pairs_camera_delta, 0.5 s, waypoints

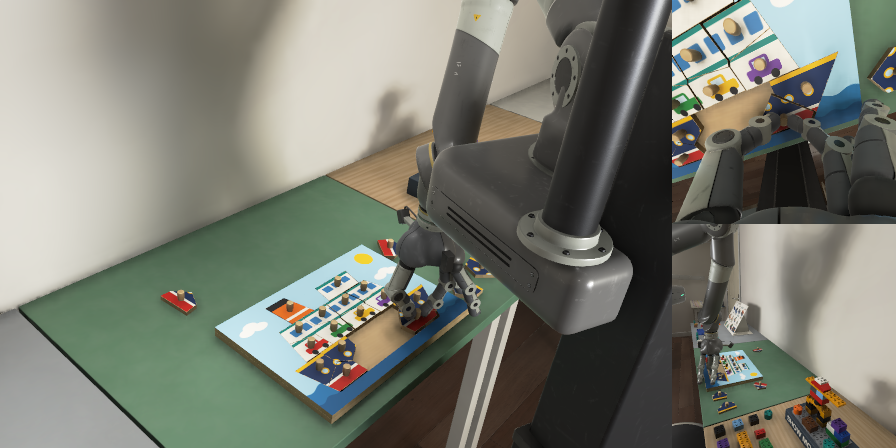R 146 147 1197, -8 85 52, 92 -13 36, 7, tips 0 -17 175, 30 108 171, 0 14 178, -30 99 175. Base. Camera 782, 9 -85 -52

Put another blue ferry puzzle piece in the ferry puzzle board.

position x=+4 y=+1 z=+3 grip=-7 thumb thumb_x=+0 thumb_y=+8 thumb_z=-3 index index_x=+0 index_y=+0 index_z=+0 middle middle_x=+0 middle_y=-14 middle_z=-6 ring ring_x=+0 ring_y=+0 ring_z=+0 | base forward=+0 left=+0 turn_left=+0.0
